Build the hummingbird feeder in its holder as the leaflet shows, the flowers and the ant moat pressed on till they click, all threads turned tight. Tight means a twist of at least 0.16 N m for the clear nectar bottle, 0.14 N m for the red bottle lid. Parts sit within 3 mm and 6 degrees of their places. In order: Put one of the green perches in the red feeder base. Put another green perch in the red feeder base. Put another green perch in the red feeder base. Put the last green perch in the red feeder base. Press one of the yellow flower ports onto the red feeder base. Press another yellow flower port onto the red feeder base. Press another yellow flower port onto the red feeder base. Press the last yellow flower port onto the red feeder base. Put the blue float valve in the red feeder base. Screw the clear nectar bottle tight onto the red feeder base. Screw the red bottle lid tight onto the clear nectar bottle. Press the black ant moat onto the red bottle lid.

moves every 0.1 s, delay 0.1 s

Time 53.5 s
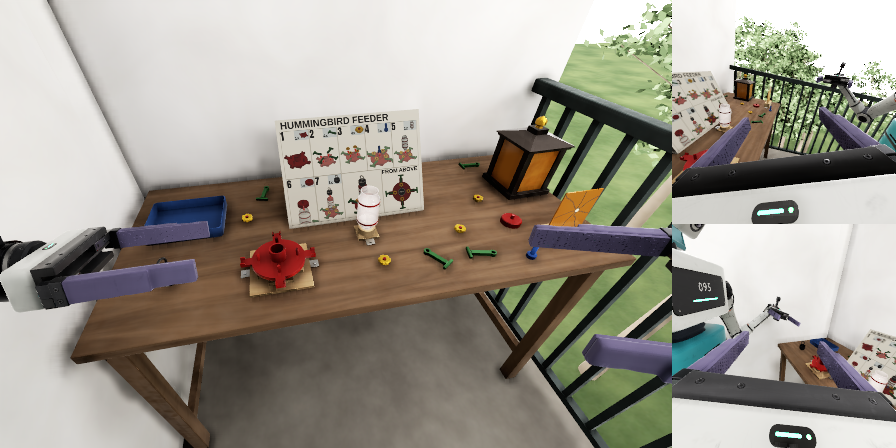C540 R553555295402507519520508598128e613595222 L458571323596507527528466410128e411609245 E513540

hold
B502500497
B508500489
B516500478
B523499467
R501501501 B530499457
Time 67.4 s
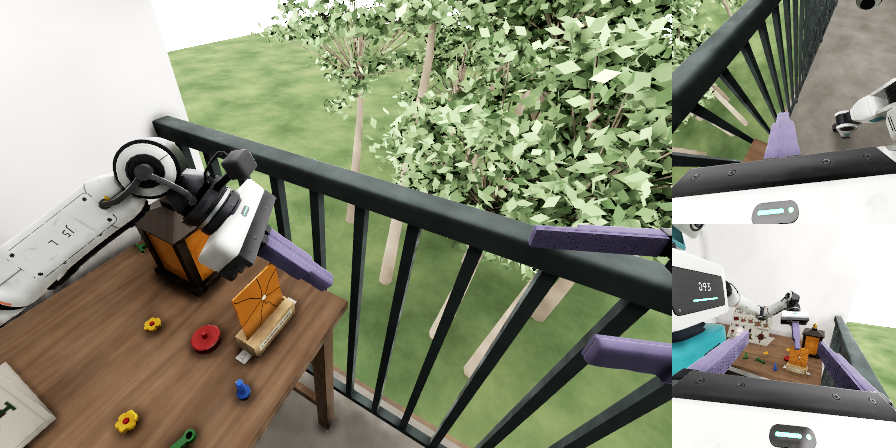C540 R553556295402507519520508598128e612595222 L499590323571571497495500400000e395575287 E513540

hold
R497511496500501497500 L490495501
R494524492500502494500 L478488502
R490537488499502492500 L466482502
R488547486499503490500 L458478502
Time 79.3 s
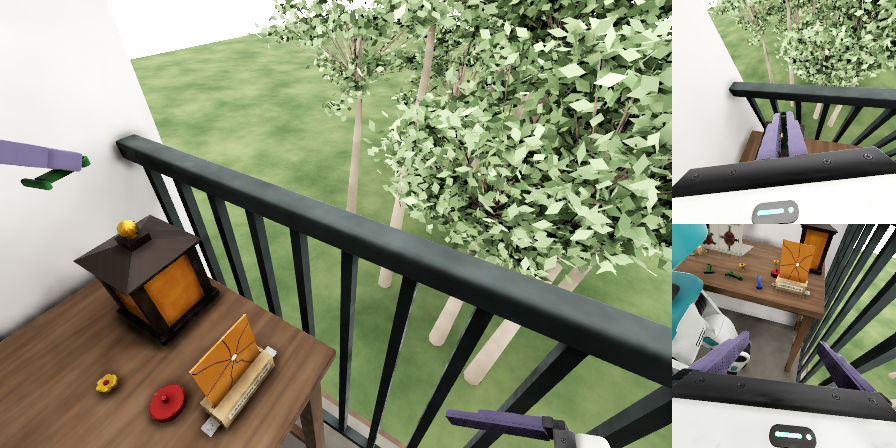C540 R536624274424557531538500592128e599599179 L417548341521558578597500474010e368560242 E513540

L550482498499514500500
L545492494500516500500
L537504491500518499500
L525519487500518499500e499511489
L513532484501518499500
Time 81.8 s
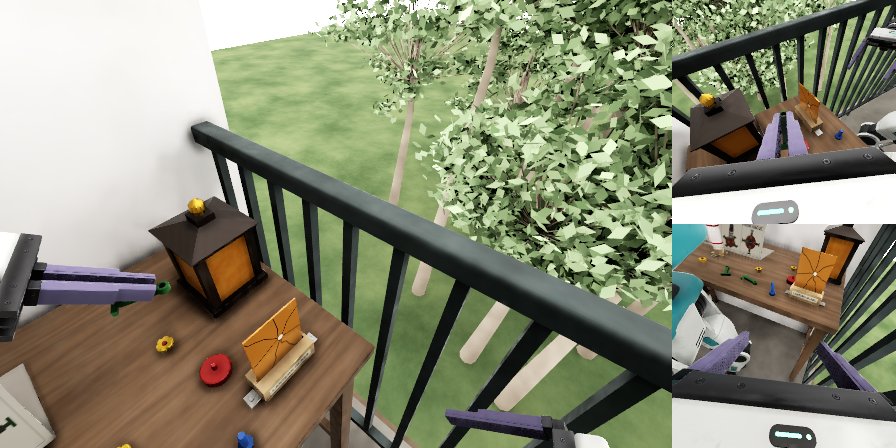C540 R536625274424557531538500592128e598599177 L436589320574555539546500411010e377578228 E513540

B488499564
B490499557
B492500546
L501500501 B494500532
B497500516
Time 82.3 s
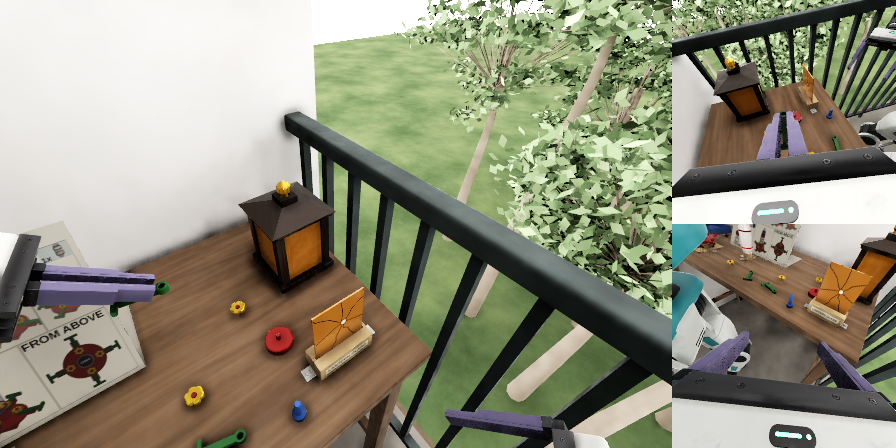C540 R536625274424557531538500592128e598599178 L436589320574555539546500411010e377578225 E513540

R501500500 L501500501 B496500507
B487500512
B474499524
B462499537
B452498546
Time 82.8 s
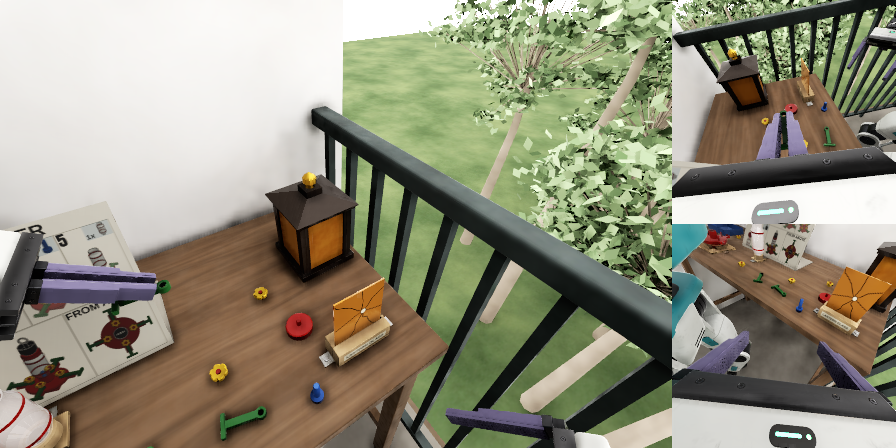C540 R536625274424557531538500592128e599599180 L436589320574555538546500411010e377577228 E513540

B444498553
B440497558
L499499498 B439496560
R500500500 B441496558
L501500500 B445497554
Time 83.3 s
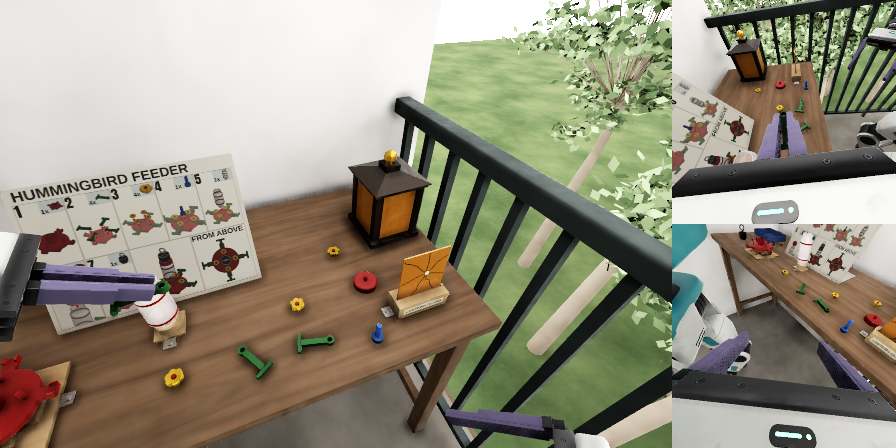C540 R536625274424557531538500592128e599599180 L436589320574555539546500411010e378578230 E513540

B452498547
B461499538
B472499527
L502501502 B485500515
hold
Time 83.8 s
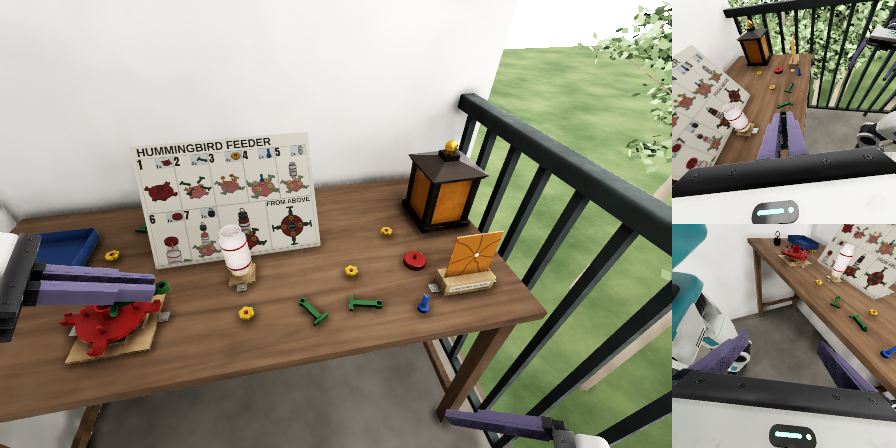C540 R536624274424557532538500592128e599599180 L436589320574555539546500411010e377578226 E513540

hold
hold
hold
hold
R501500500
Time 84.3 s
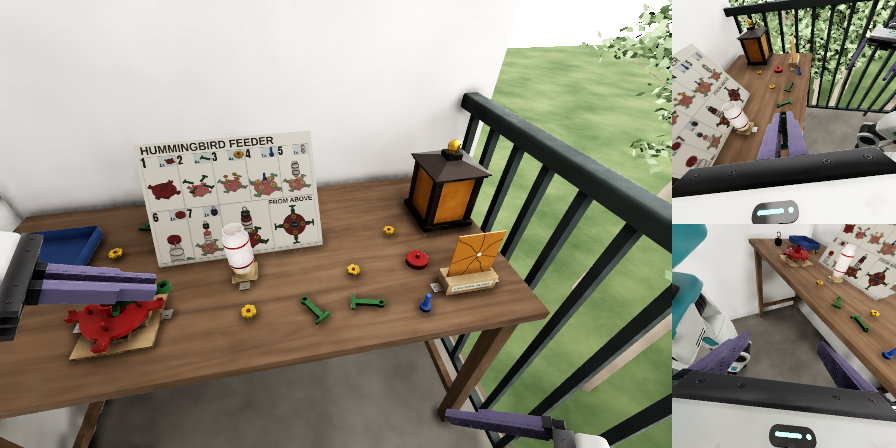C540 R536625274424557532538500592128e599599179 L436589320574555538546500411010e376578224 E513540

hold
hold
hold
L495504501500496500500
L489508503500491500500
L484511504500486500500
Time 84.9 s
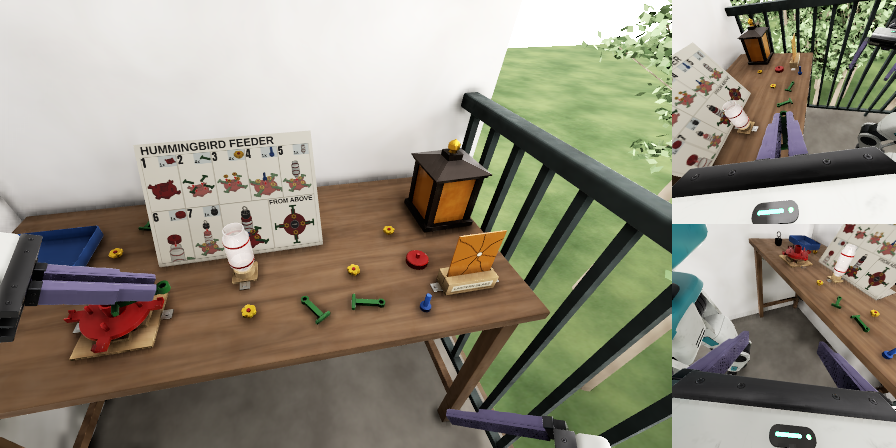C540 R536625274424557531538500592128e599599179 L435590320573555540548500412010e377578223 E513540

L480514505500483500500
L478515506500481500500
L478515506500481501500
L477516505500481501500
L477516505500481500500
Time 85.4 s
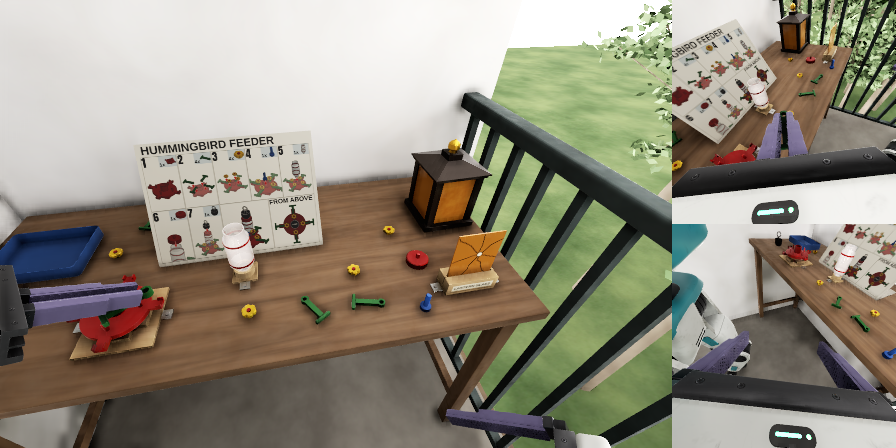C540 R536624274424557531538500592128e599599179 L425597323557555561573500432010e384583210 E513540

L477515505500481500500
L477515504500481500500
L477516504500481500500
L477516504500481500500
L476515504500481500500
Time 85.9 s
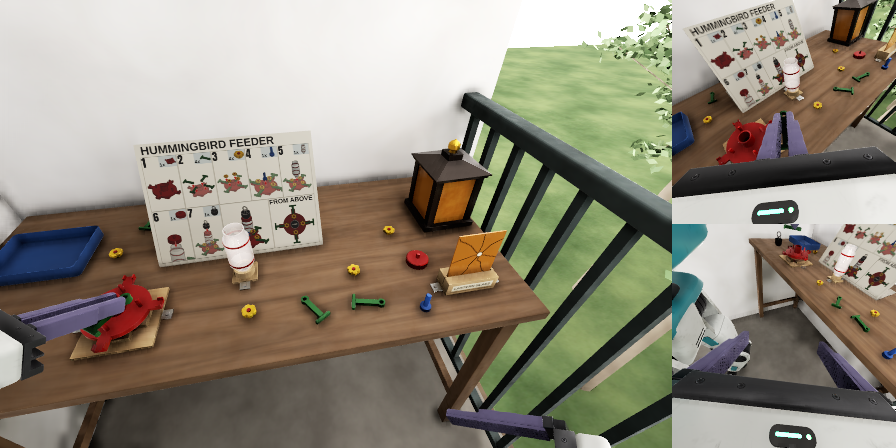C540 R536624274424557531538500592128e599599179 L412606326531555578593500463010e394587200 E513540

L476515503499481501500
L477515503499481501500
L476516502500481500500
L476518501500482500500
L478521501500483500500
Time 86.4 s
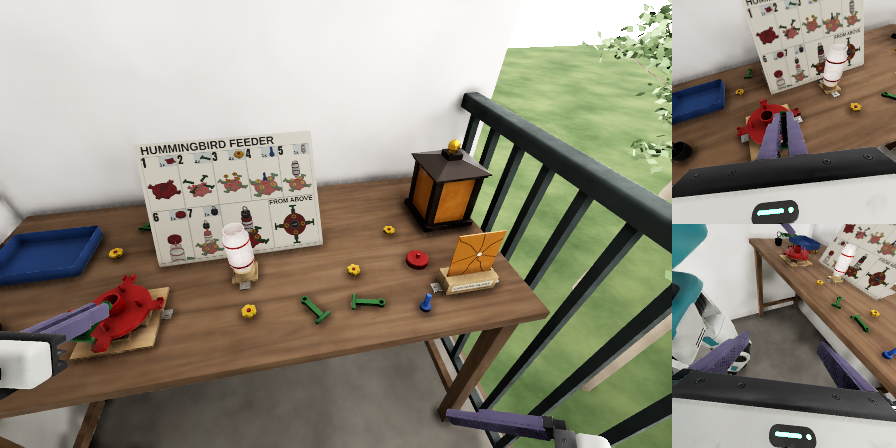C540 R536624274424557531538500592128e599599179 L398615327501555583600500499010e408597199 E513540

L485524501500488500500
L493523501499494501500
L498514500
hold
hold
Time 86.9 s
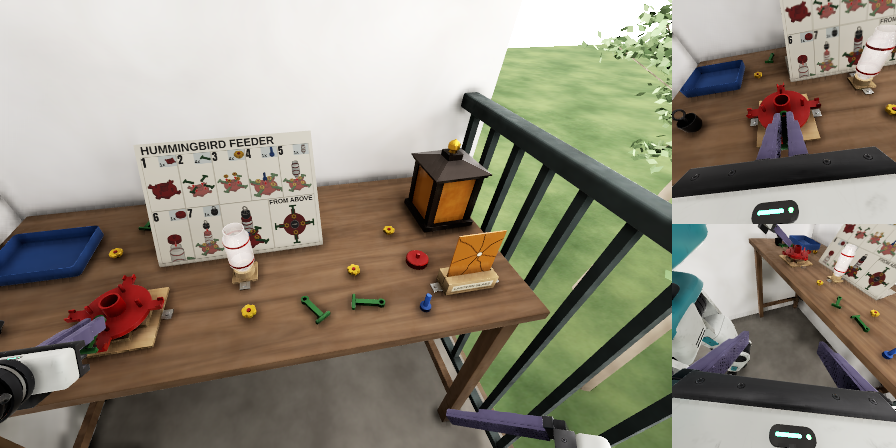C540 R536624274424557531538500592128e599599179 L392626328485555582598501518010e420604201 E513540

L500500500
hold
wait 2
L499504501501499499500
L498509501
L499511501
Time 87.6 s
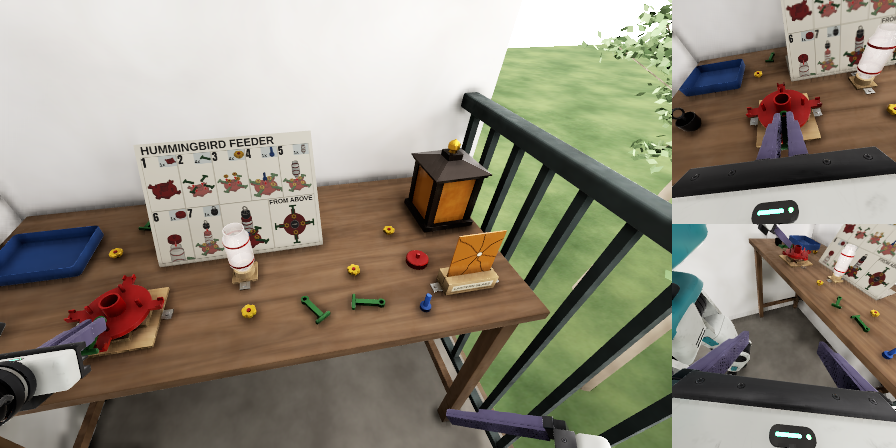C540 R536625274424557531538500592128e599599179 L391627328485555582598500518010e420604201 E513540

L500512500
L500511500
L499510500
L500506500
hold
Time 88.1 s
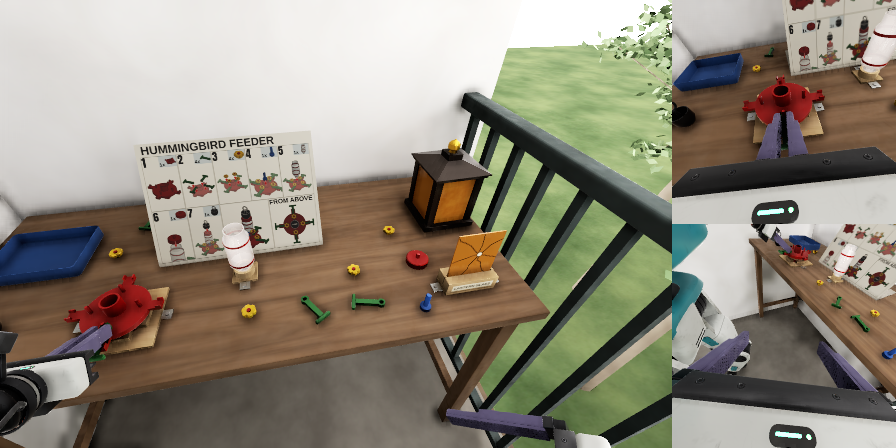C540 R536624274424557531538500592128e599599179 L391633328485555582598500518010e422605201 E513540

hold
L500501499499500500516
hold
hold
hold
hold
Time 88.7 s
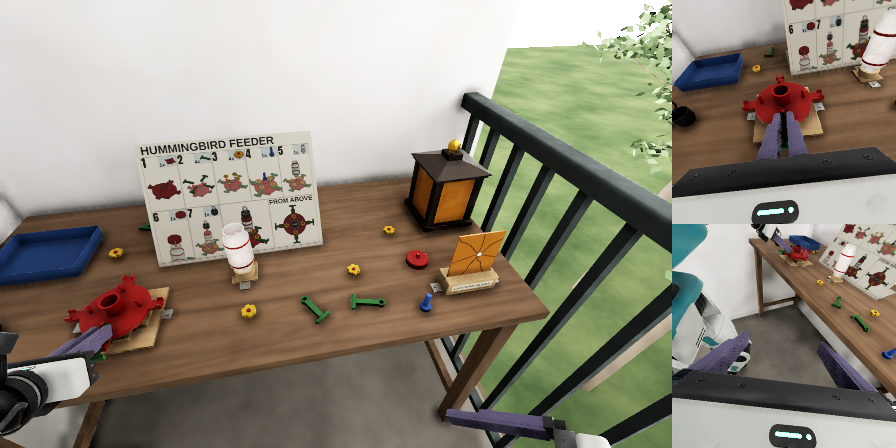C540 R536625274424557531538500592128e599599179 L391633328485555582598500518012e422605201 E513540

hold
L501494498e496497497
L502484494
L507478496498504500508
L516480506493509499500
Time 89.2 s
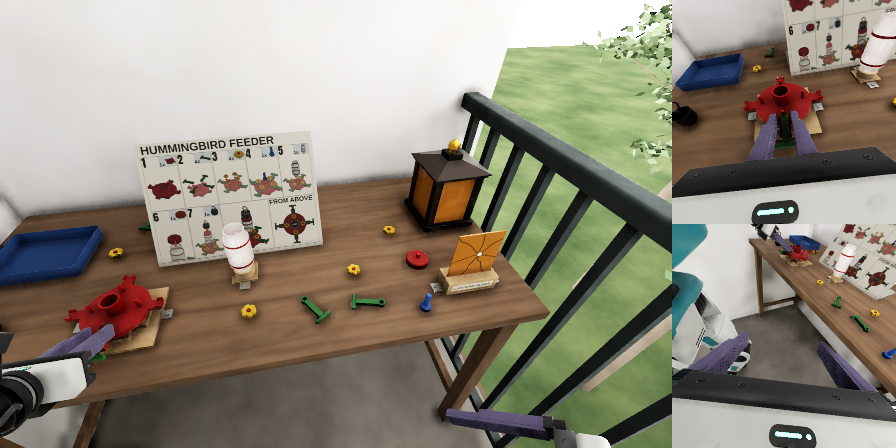C540 R536624274424557531538500592128e599599179 L392630327485555582598500518026e421604200 E513540

L525486515490513499516
L530491520489515499500
L536494521490514500513
L544496519493511500500
L550497518496509500505
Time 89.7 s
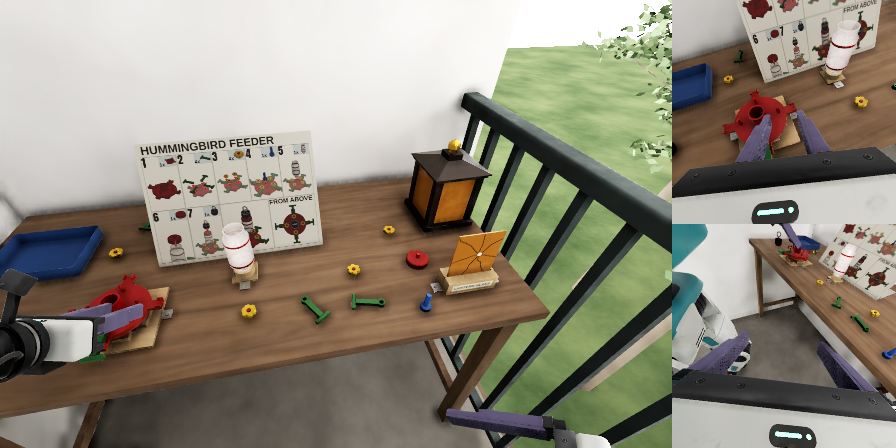C540 R536624274424557532538500592128e599599179 L406623334503569573600500495048e403602215 E513540

L552498516498508500500
L553498515499507500503
L553498514499506500500
L553499513500506500504
L553500513500505499500
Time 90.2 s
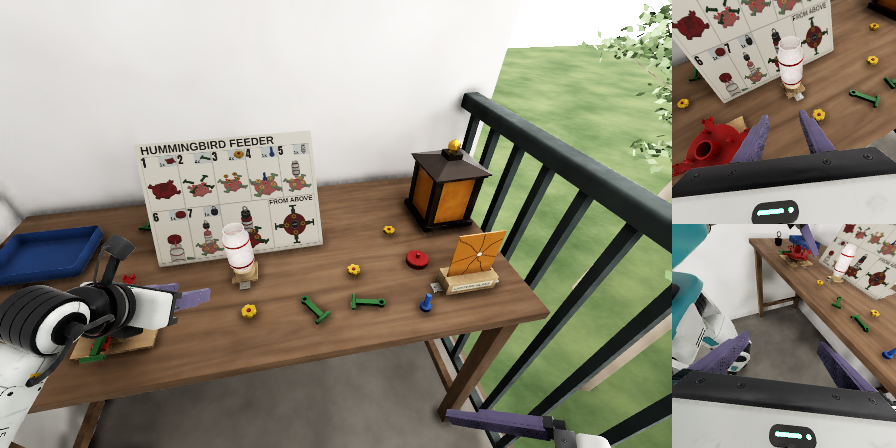C540 R536624274424557531538500592128e599599179 L435622343513572568598500481056e405607234 E513540

L553500513500505499503
L555499513501505499500e507500533
L555498512502504499503e475479546
L551499510502504499500e461462560
L547501509501504499500e471456564
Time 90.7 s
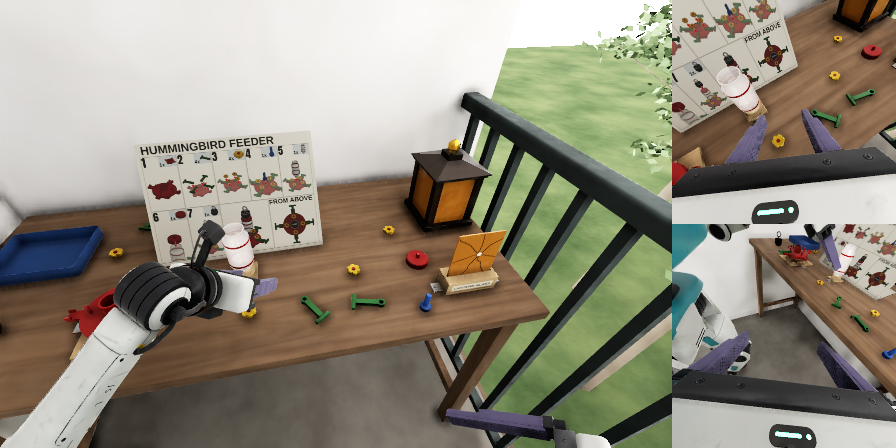C540 R536625274424557532538500592128e599599179 L465621351519571568596500473066e408606254 E513540

L547502509500504498500e488457562
L547502509500503498506e504462556
L549502509501503499500e518467551
L552502510501504499504e528472546
L553502509501503499500e535476540
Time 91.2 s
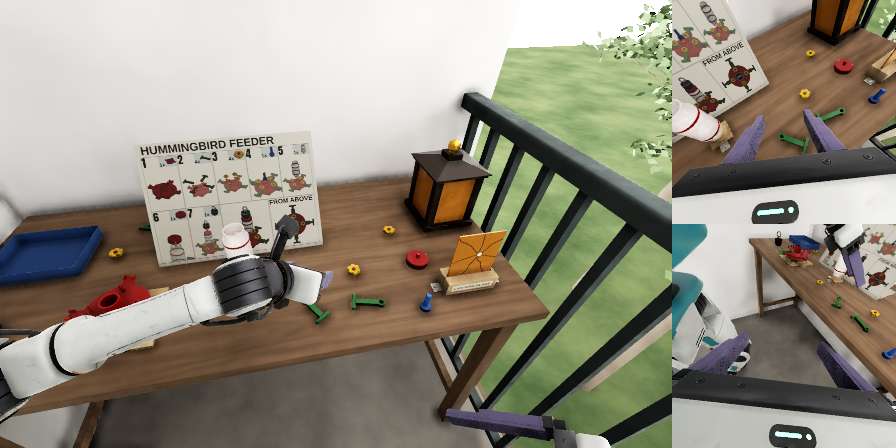C540 R536625274424557532538500592128e599599179 L492622356523569569595501468072e406586287 E513540

L554503508501502499505e541478535
L554504507502501498500e545477530
L551506503503499498510e548475526
L540510497503495498500e549469523
L528515492504492498508e549470517
